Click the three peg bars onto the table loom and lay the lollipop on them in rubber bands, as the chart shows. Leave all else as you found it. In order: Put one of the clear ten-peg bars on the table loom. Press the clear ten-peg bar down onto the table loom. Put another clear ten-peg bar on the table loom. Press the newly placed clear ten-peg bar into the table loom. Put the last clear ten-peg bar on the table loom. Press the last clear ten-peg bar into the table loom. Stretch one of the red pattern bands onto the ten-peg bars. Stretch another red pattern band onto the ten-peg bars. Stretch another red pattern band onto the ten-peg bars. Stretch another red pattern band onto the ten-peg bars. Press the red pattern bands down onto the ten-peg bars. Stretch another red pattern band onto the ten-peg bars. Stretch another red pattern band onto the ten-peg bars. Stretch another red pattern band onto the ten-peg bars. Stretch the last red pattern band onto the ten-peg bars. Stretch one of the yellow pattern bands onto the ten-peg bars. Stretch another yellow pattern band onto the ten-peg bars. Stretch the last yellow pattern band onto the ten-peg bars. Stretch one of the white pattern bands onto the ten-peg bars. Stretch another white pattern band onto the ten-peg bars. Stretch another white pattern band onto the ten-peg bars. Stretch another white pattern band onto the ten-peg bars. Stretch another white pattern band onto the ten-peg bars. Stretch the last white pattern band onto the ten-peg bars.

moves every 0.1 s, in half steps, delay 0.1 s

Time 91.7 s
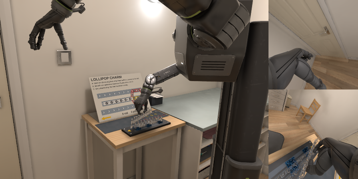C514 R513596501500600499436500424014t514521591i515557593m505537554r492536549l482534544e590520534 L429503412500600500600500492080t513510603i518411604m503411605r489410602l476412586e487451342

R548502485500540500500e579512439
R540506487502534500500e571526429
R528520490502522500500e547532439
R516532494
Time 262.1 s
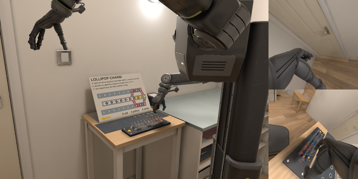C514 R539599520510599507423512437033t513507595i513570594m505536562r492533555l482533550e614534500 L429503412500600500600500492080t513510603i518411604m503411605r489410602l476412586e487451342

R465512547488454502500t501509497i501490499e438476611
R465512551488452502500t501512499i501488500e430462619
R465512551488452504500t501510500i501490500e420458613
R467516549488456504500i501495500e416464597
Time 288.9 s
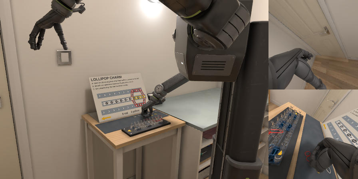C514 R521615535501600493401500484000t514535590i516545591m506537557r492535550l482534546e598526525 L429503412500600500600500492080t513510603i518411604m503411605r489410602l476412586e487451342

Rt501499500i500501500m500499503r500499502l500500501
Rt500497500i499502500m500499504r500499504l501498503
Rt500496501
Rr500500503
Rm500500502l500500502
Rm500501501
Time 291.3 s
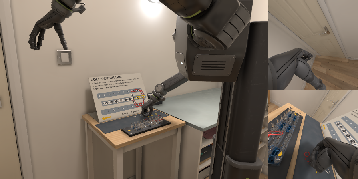C514 R521613535501600493401500484000t514535590i516544592m506537557r492535551l482533546e599525526 L429503412500600500600500492080t513510603i518411604m503411605r489410602l476412586e487451342

R502474498
R502482498e502482510
R502490498i500499499
hold
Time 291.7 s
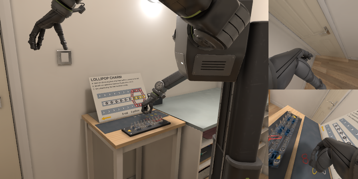C514 R521609535501600493401500484000t514535590i516544592m506537557r492535551l482533546e600521527 L429503412500600500600500492080t513510603i518411604m503411605r489410602l476412586e487451342

Rt500501499
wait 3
Rt501502499
hold
hold
R504498500500498500500
R506500500500494500500t500499500i500501500m500500501r500500501l500500501
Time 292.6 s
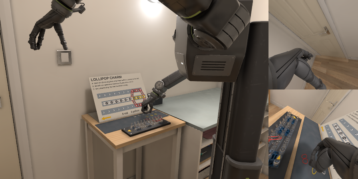C514 R521609535501600493401500484000t515535590i516544592m506537557r492535551l482533546e600520528 L429503412500600500600500492080t513510603i518411604m503411605r489410602l476412586e487451342

R508502502502484500500t500494500i499506500m500501503r500500502
R512504502502476500500t500492501i499508500r500501503
R514506504500472500500i499507500m499501503r500500503l500500501
R516506504500472500500l500500501
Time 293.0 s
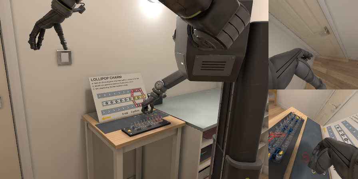C514 R523609536502600493403500475002t515529590i515550592m506537560r492535553l482533547e600521527 L429503412500600500600500492080t513510603i518411604m503411605r489410602l476412586e487451342

R514506502500474500500t500498500m500500501l500500501
R512504502500478500500m500499501r500499501l500500501
R510502500500484500500l500500501
R506500500500490500500l500500501
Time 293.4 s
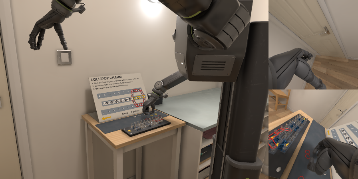C514 R525611537503600493408500462006t515526590i515553592m505537562r492534555l482533548e599524527 L429503412500600500600500492080t513510603i518411604m503411605r489410602l476412586e487451342

R504500500500494500500
Rl501499501
R502500498
hold
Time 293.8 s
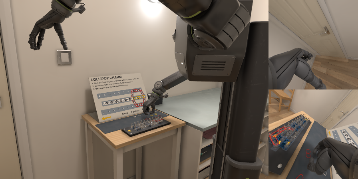C514 R525611537503600493409500458006t515526590i515553592m505537562r492534555l482533550e598524527 L429503412500600500600500492080t513510603i518411604m503411605r489410602l476412586e487451342

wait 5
R500508496t500502500i500498500
R500518494t500503499i500498499
R498526492t500501500i500499500
R498530494502500500500
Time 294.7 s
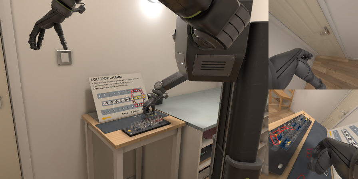C514 R525612536503600493409500458004t515527590i515552592m505537562r492534555l482532550e598525526 L429503412500600500600500492080t513510603i518411604m503411605r489410602l476412586e487451342

R500526494t500502499i500497499m500500499r500500499l500501499
R500520496t500500501i500499500m500500501r499500500l500500501
R502512498t500501499i500498499m501500500l500501500
Rt500500501i500499501m500500501r500500501l500500501
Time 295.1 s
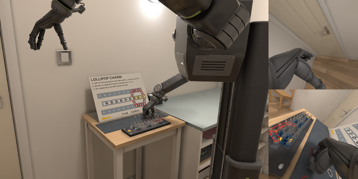C514 R525617536503600494409500458002t515529590i515550591m505536561r492534555l482533549e596529525 L429503412500600500600500492080t513510603i518411604m503411605r489410602l476412586e487451342

Rt500501500i500499500
Rt501503499i501496499m500500498r500500498l500500499
Rt500501500i500499500m500500501r500500499l500499500
R502500498t500503499i500497499m500500499r500500499l500500499
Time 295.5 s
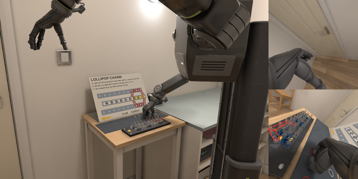C514 R524618536503600494409500458000t515530590i515550591m505536561r492534555l482533549e596529525 L429503412500600500600500492080t513510603i518411604m503411605r489410602l476412586e487451342

Rt500503501i500500501m500500501r500500501l500500501
hold
Rt500503501
Rt500504500
hold
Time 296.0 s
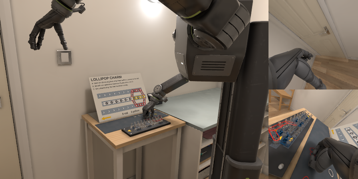C514 R524618536503600494409500458000t515534591i515550592m506536562r492534555l482533550e596529525 L429503412500600500600500492080t513510603i518411604m503411605r489410602l476412586e487451342

Rt500504500
Rt500504500
Rt500504500
Rt500501499i500498499
Rt500503497i501494498m500500498r500500498l501500498
Rt500504497i501494497m500500497
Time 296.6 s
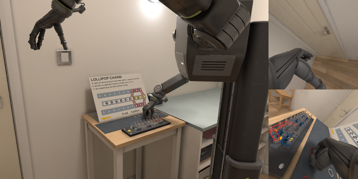C514 R525618536503600494409500458000t515538591i515550592m506536562r492534555l482533550e596529525 L429503412500600500600500492080t513510603i518411604m503411605r489410602l476412586e487451342

Rr500500497
Rm500500497l501500498
R504498500m500500497r500500498
R504494498r500500498l500500498
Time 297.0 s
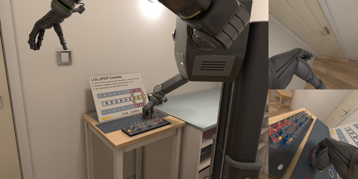C514 R524618536503600494409500458000t515539589i515549591m506536559r492534553l482533548e596529525 L428503412500600500600500492080t513510603i518411604m503411605r489410602l476412586e487451342

R502488498m500500497r500500498l500500498
R496484496r500500498l500500498
R492482494m500501498r500501498l500501498
R490484492
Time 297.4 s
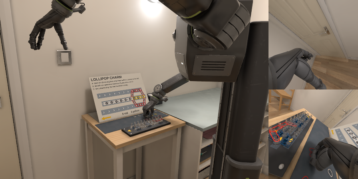C514 R524616536503600494409500458000t515539589i516548591m506536555r492534551l482533546e597528525 L429503412500600500600500492080t513510603i518411604m503411605r489410602l476412586e487451342

R490488492t501502499i501497499r500501499
R490492492t501500500i500498500m500500501e492492510
R490496494r500500501l500500501
R492500496t500501500i500498499m500500502
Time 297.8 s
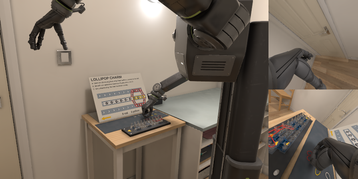C514 R522615535503600494409500458000t515539589i516548591m506537554r492535549l482534544e596527527 L429503412500600500600500492080t513510603i518411604m503411605r489410602l476412586e487451342

R496504496
hold
Ri500498499m500500501
R502500498t500501499l500500501
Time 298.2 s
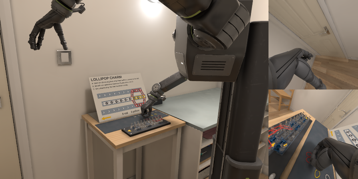C514 R521615534503600494409500458000t515539590i515548592m506537556r492535550l482534545e595527527 L429503412500600500600500492080t513510603i518411604m503411605r489410602l476412586e487451342

Rr500500501
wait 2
Rt500500499m500500501
Rt500497500m500499503r500500502l501499502
Rt500494501i500499500m500499504r500500503l501499503
Rt500494501
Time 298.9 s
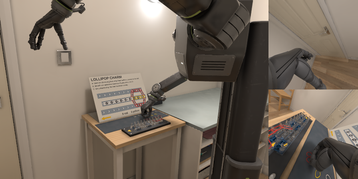C514 R521615534503600494409500458000t515537590i515547591m506536559r492534552l482533547e595527527 L429503412500600500600500492080t513510603i518411604m503411605r489410602l476412586e487451342

hold
Rm500500502r500500502l500500501
Rl500500501
hold
Rr500499500
hold
Rt500504500i500496500
Rt500505500i501495500
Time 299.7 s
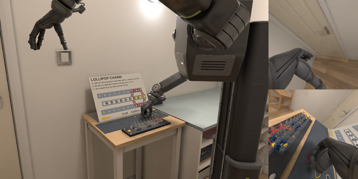C514 R521615534503600494409500458000t515532590i515547592m506536562r492534555l482533550e595527527 L429503412500600500600500492080t513510603i518411604m503411605r489410602l476412586e487451342

hold
Rt500501499i500498499
Rt500503498i500497498m500501498r500501499l500500499
Rm500500498r500500498l500500498
Rm500500497r500500497
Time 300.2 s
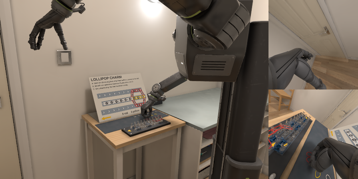C514 R521615534503600494409500458000t514535590i516544592m506536561r492534555l482533550e595527527 L429503412500600500600500492080t513510603i518411604m503411605r489410602l476412586e487451342

Rm500500497l500500498
hold
R502494498r500501499l500501498
R502490498
R502484498r500501499
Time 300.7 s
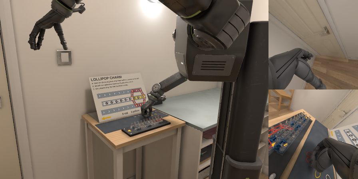C514 R521615534503600494409500458000t514535590i516544592m506537558r492534552l482533547e595527527 L429503412500600500600500492080t513510603i518411604m503411605r489410602l476412586e487451342

R502478498
R502474498
R502472498
R500476498
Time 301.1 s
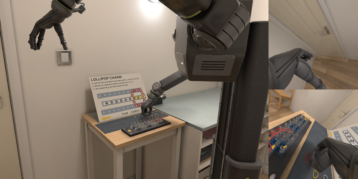C514 R521612534503600494409500458000t514535590i516544592m506537558r492535551l482534546e596525528 L429503412500600500600500492080t513510603i518411604m503411605r489410602l476412586e487451342

R500482498t501502499
hold
hold
hold
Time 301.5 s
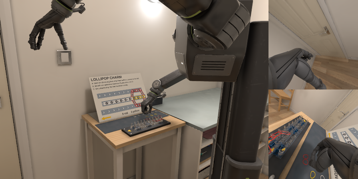C514 R521609534503600494409500458000t514535590i516544592m506537558r492535551l482534546e597523529 L429503412500600500600500492080t513510603i518411604m503411605r489410602l476412586e487451342

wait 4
Ri500498499
hold
hold
R506500502500498500500t500501499i500499499
R512502506500494500500t500498499i500502499m500500501r500500501l500500501
R518506512500492500500t500493500i499507500m499500502r500499503
R522508514500490500500t500491500i499509500m499501503r500499504l500500502
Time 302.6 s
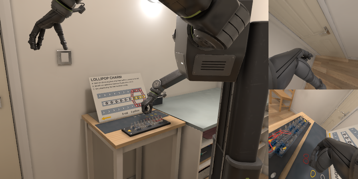C514 R522609535503600494410500457000t514534590i516545591m506537558r492535551l482534546e597523528 L429503412500600500600500492080t513510603i518411604m503411605r489410602l476412586e487451342

R520508512500490500500t500493501m500500502
R516504508m500500502l501499503
R510502504
Rm500500501
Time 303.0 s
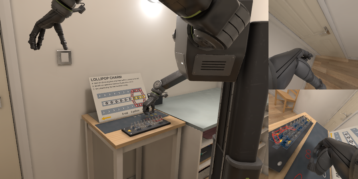C514 R525611537503600494412500452006t514526591i515553592m505537561r492534555l482533549e597524528 L429503412500600500600500492080t513510603i518411604m503411605r489410602l476412586e487451342

Rm500500501
hold
Rt500501500
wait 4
R500508496500494502500t500501500i500498500
R498518494500490502500t500502499i500498499m500500499l500500499
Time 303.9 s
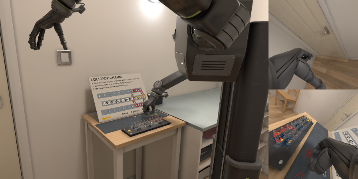C514 R525611537504600494412500452006t514526591i515553592m505537562r492534555l483533550e597524527 L429503412500600500600500492080t513510603i518411604m503411605r489410602l476412586e487451342

R498526494500488500500t500501500i500499500m500500501l499500500
R498528494500490500500m500500501
R500526496t500502499i500498499m500500499r500500499l500500499
R500522498500496500500t500502500i500498500m500501500r499500500l501500500
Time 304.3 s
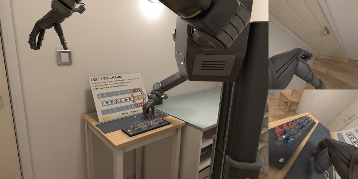C514 R525615537504600494415500447004t515528590i515552591m505536562r492534555l482533550e595528527 L429503412500600500600500492080t513510603i518411604m503411605r489410602l476412586e487451342

R500512498t500501499i500499499m500500499
Rt500500501i500500501m500500501r500500501l500500501
Rt500500499i500501500
R502500498t500503499i500498499m500500498r500501498l500500499
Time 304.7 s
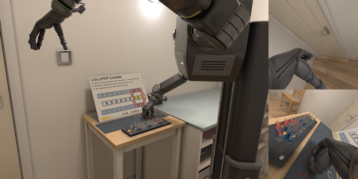C514 R525618536504600494416500446002t515529590i515551591m505537562r492534555l482533550e593530526 L429503412500600500600500492080t513510603i518411604m503411605r489410602l476412586e487451342

Rt500499500i500501500m500500501r500501500l501500500
Rt500502499i500498499m500500499r500500499l500500499
Rt500503501i500497501m500500501r500500501l500500501
hold
Ri500496501r500500501
Rt500503500i501495500
